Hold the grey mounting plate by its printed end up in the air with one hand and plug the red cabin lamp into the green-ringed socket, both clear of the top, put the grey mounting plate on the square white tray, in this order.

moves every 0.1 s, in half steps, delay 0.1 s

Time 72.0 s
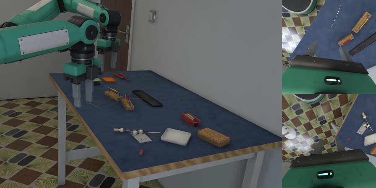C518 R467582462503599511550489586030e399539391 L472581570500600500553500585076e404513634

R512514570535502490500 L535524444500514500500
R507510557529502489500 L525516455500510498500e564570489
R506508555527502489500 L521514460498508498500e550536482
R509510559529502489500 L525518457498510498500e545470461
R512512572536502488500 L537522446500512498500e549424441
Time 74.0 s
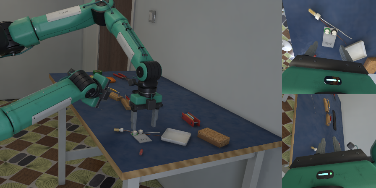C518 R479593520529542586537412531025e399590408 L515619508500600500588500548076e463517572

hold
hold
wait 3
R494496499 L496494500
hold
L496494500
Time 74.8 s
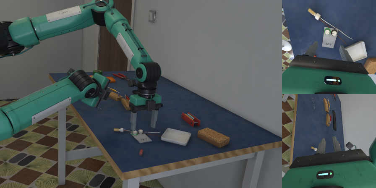C518 R478593520529542586537412531025e399590408 L514619508500600500588500548076e463517572

hold
hold
L496508502502500500490
L496520504
L496532504
L496536504500502500500
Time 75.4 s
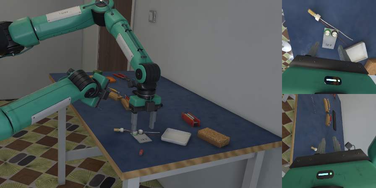C518 R478593520529542586537412531025e399590407 L514621509500600500588500548066e464518572

L496530504
L498516502
L498506500
hold
R496498500
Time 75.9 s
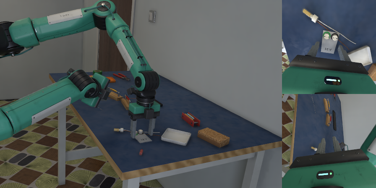C518 R478593520529542586537412531025e399590407 L514628510500600500588500547066e465521571

hold
L496498500
L496500500
L498504500500500498500
L498506500
L498506500
L498504500
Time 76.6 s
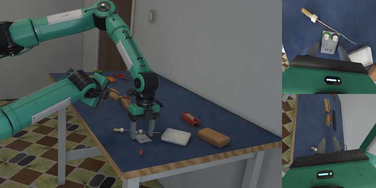C518 R478593520529542586537412531025e399590407 L514629509500600500588499547066e465522570

L498504500
L496504500
L498498500
hold
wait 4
L496498500500498500460
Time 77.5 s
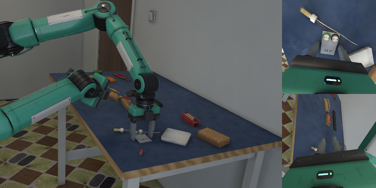C518 R478593520529542586537412531025e399590407 L514630510500600500588500547066e466522570

L496498500500498500460
L496496500500500500460
L498496500500500498490
L498498500500500498490
L498498498500500500490
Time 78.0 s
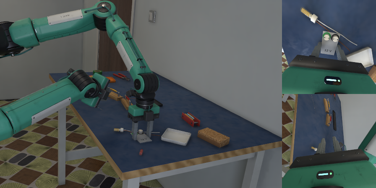C518 R478593520529542586537412531025e399590407 L514630510500600500588499548051e465522570

hold
hold
hold
hold
hold
L498496498
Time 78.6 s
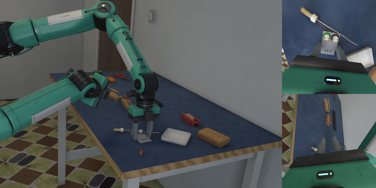C518 R478593520529542586537412531025e399590407 L514630509500600500588500548051e466522570

L498492496
L501478494498502500500
L499460494498506500500
L494446501496518504500
L484442512491532507500
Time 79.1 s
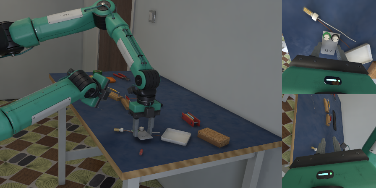C518 R478593520529542586537412531025e399590407 L514624508500600499589501545051e465521571

L477448525484548512500
L470456533480560514500e481508560
L467462538478564514500e480504554
L466464536477564511500e478500548
L465468538473564509500e478512554
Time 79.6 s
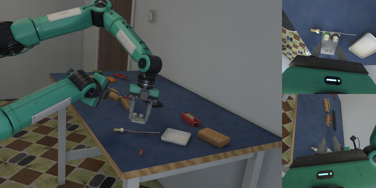C518 R478593520529542586537412531025e399590407 L508613516486598486599514497051e460521586

L465472542471564507500
L465474544469564504500
L463474542467562504500e476522548
L460472534468556502500e477514540
L457470521472550501500e480518536
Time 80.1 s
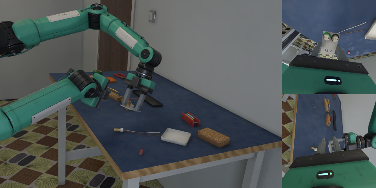C518 R478593520529542586537412531025e399590407 L499606527469591472580509440051e452526602

L453472505480536500500
L453476488488522501500
L462480479494510501500
L474486483
L485492490
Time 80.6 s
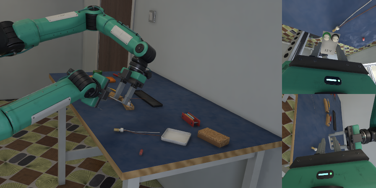C518 R478593520529542586537412531025e399590407 L489600526462587468563500423051e448529609

hold
hold
hold
L493492495
L483488490
L474480483
